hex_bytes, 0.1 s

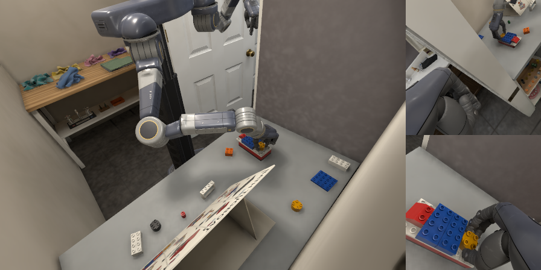R 169 599 554, 0 100 1, 81 0 58, 23, tips 15 27 124, 26 66 125, 6 64 124, -10 43 56, -22 42 51. L 204 302 1046, 0 100 0, -33 0 95, 0, tips 21 -44 80, 17 -48 125, 6 -43 75, -10 -41 66, -23 -38 59. Base. Camera 651, -9 67 73, 99 13 0

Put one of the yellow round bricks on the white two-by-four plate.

8047FF7FD800800800BB78037ED80280881380180380D8018008008008008008008038057FF800800800FFF800800800800800800800800800800800800800800800800800800
